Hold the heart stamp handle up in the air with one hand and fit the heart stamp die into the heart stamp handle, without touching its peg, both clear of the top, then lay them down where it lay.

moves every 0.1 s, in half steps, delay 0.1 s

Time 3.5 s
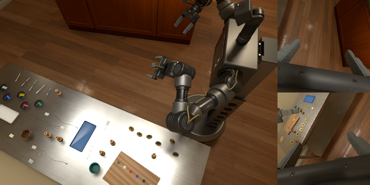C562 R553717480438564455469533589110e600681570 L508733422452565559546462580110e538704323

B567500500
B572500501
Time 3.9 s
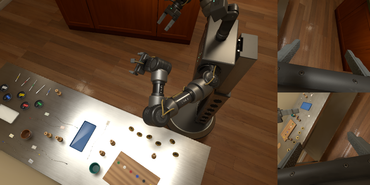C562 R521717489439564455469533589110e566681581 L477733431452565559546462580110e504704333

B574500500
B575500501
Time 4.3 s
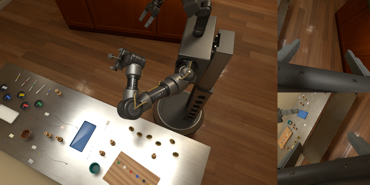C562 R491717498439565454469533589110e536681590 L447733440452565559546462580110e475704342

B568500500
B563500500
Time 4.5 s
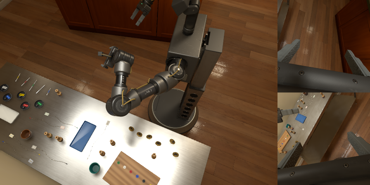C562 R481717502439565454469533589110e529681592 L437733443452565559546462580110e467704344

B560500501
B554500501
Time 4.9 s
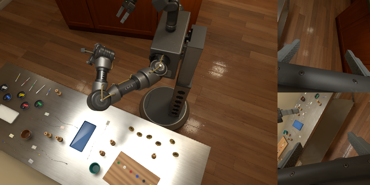C562 R457717509439565454469533589110e505681599 L413733450452565559546462580110e443704351

B534500500
B527500500
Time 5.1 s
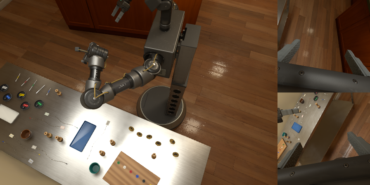C562 R449717511439565454469533589110e496681602 L405733453452565559546462580110e435704354

B519500500
B511500500
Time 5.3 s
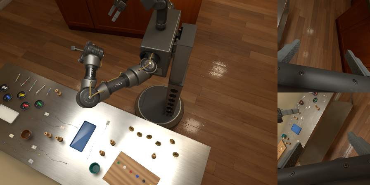C562 R444717512439565454469533589110e490681604 L400733454452565559546462580110e429704355

hold
B500500504
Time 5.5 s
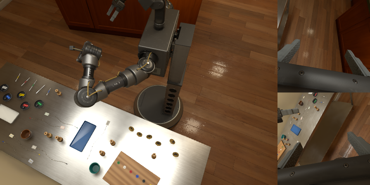C562 R442717513439565454469533589110e488681604 L398734455452565559546462580110e427704356

B499500510
B500500518
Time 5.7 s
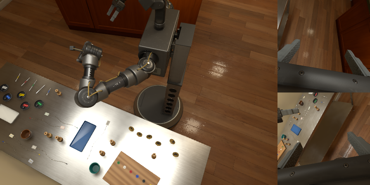C562 R443717512439564454468533589110e486681604 L400733453451565558545462581110e428704355

B500500524
B500500530
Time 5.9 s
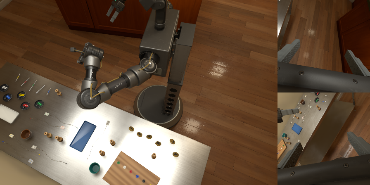C562 R442717510440564452465533588110e484681603 L400733450449565557543462582110e430704353

R499500498 B500500535
B500500542
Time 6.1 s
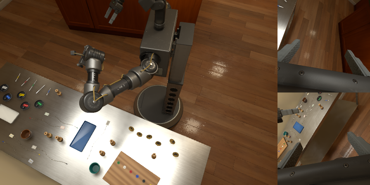C562 R439717505443565450462533586110e479681601 L400733444447565555539462584110e434704349

L503498497 B500500547
B500500553
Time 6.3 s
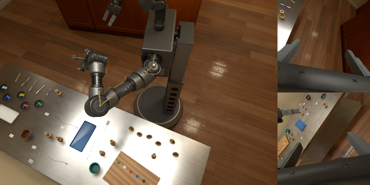C562 R437717497447565445455533583110e467681595 L403733433443565550532462587110e446704340

B500500557
B500500562
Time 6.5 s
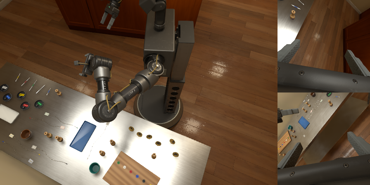C562 R435717489452565441448533579110e456681589 L407733422439565545525462589110e458704333

R500500498 B500500566
B500500571
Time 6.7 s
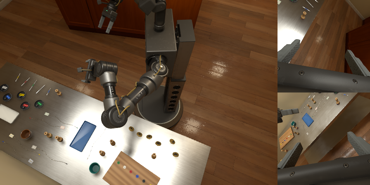C562 R434717482456565438443533575110e451681585 L410733413436565541519462590110e464704330

L502500499 B500500574
B500500577
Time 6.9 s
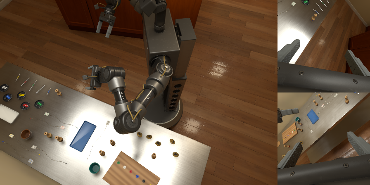C562 R433717471463565433435533568110e440681575 L417733400432565534509462592110e479704323

B500500580
B500500584
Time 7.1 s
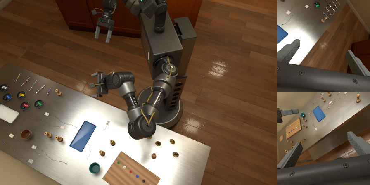C562 R434717459471565430428533561110e428681564 L426733387428565526499462592110e495704317

B500500586
B500500588
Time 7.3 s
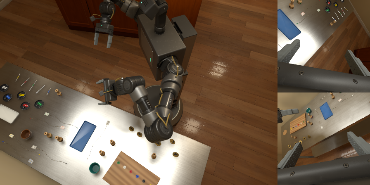C562 R436717447479565426421533551110e418681550 L437733374426565517487462592110e514704314

B500500589
B500500588
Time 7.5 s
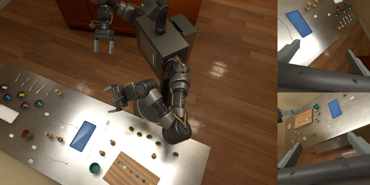C562 R439717434489565424415533541110e408681535 L450733362424565507476462589110e534704312

R502500500 B500500589
B500500589
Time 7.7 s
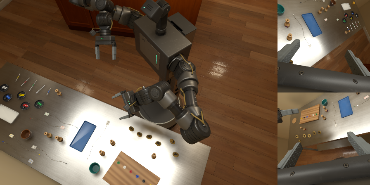C562 R445717422499565424410533530110e401681518 L464733352424565498465462585110e554704313

B500500589
B500500587
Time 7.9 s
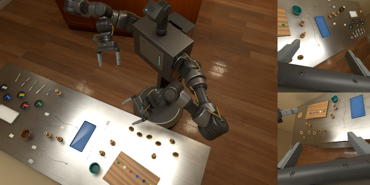C562 R452717411509565424407533518110e396681500 L480733343425565488454462580110e575704317

B500500585
B500500582
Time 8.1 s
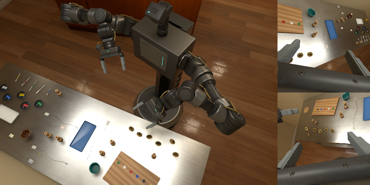C562 R460717400518565426406533506110e393681481 L497733337427565478444462573110e594704323

B500500580
B500500579
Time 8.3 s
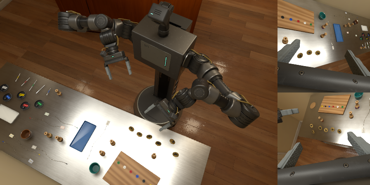C562 R469717392527565429406533495110e393681464 L513733334430565470436462566110e611704331

B500500575
B500500570
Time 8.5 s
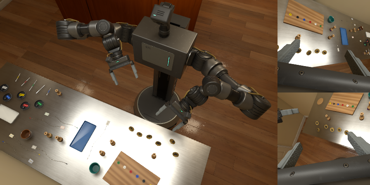C562 R480717383537565433408533481110e396681440 L532733332435565460427462557110e633704346

B500500567
B500500563
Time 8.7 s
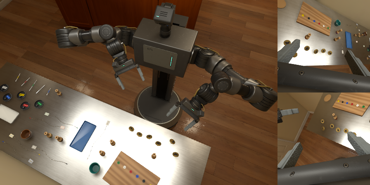C562 R487717379542565436409533475110e397681433 L542733332438565455423462551110e639704351

B500500557
B500500553
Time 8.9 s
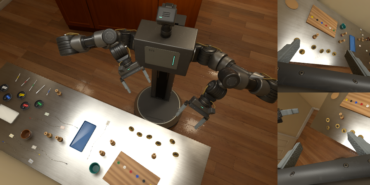C562 R495717375547565440412533466110e401681421 L555733333442565450419462544110e650704361

L498500500 B500500546
R498500501 B500500542
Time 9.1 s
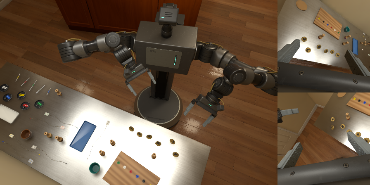C562 R502717373551565444415533460110e406681410 L565733335446565446416462538110e658704370

B500500536
B500500529
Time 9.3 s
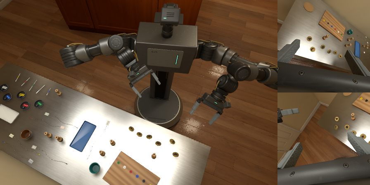C562 R508717371555565447417533455110e410681402 L572733337450565443414462533110e664704378

B500500522
B500500517
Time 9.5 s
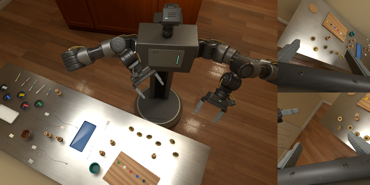C562 R512717370557565449419533452110e413681397 L578733338452565441412462529110e668704384

R496500499 L496500499 B500500511
hold
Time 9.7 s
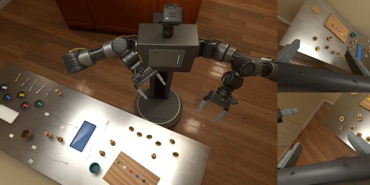C562 R514717369558565450420533450110e415681393 L581733339453565440412462527110e670704387

hold
hold
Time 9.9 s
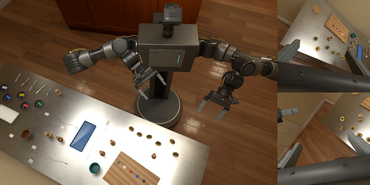C562 R514717369558565451420533450110e415681392 L581733339454565440412462527110e670704388

R500498502
hold
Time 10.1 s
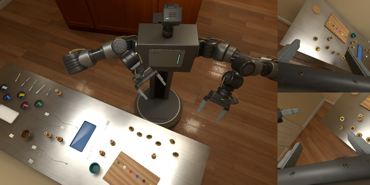C562 R514717369558565450420533450110e415681392 L581733339454565440412462527110e670704388

hold
hold
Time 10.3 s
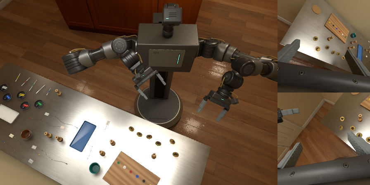C562 R514717369558565450420533450110e415681393 L581733339453565440412462527110e670704388

hold
R497518485498500501460e496506499 L491514494499500498460e493494494
R497540470495500503460e495516495 L484530488499498496460e483488486
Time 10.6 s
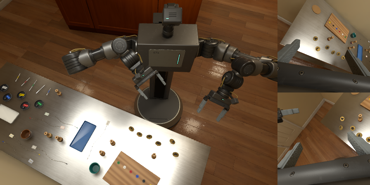C562 R514717369558565450420533450110e415681393 L581733339453565440412462527110e670704388

R493562451495500505460e496536481 L474550479498498491460e472482473
R492576440492500506463e498558467 L467560474498496489470e459488457
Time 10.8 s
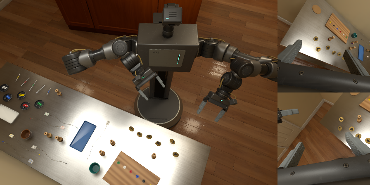C562 R514720367557564450420532449093e415682392 L579736338455565439411463527094e669703387

R489586432492500506500e500576459 L462572468497496487500e447494448
R490590430490498506500e499584461 L460576468497496487500e438498448
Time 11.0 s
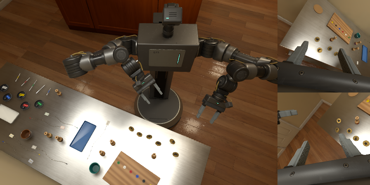C562 R513727361556565448419529448070e414687389 L576741336458566438409466526066e665701383

R492592428490498508500 L460578468497496487500e433504443
R492590430490500508500 L460576468497494487500e430516440
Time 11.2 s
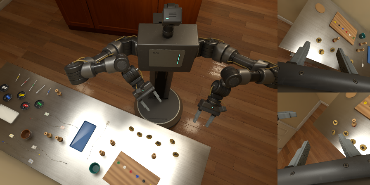C562 R512736355555564447419526447070e414695385 L573749333461567437408471525064e660701378

R492592430490500508500 L460578468497494487500e426526441
R490592428490500506500e496608483 L460576468497496487500e422516449
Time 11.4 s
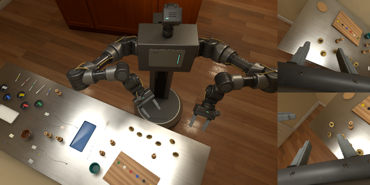C562 R512745348553564445419522446056e414704382 L569756329465569436406475524064e653703372

R490592428490500506500e496612489 L460578468497496487500e420510454
R490590428488500507500e497602493 L460576468497496487500
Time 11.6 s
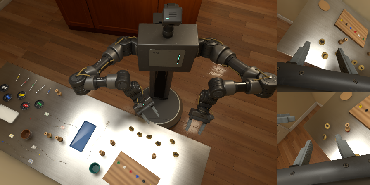C562 R511754341552564443418518445056e414714380 L565764326469569435405479522064e646705367

R490590430488500507500 L460578470497496487500
R492590430490500508500 L460576470497496487500
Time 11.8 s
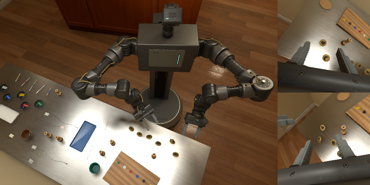C562 R510763334551563441418514445056e414724380 L561772323474570434404484521064e638706363

R492592428490500506500 L460576470497494487500
R492590428490498506500 L460574468497494487500
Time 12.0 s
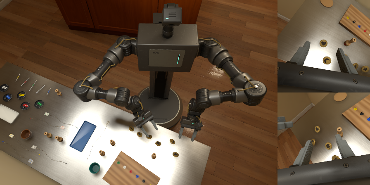C562 R509772327549563439418510444056e414732380 L557779320478571433403488520064e630710359

R491584432488500505500 L466568471497496487500
R493574441490500506500 L471558477496498489500
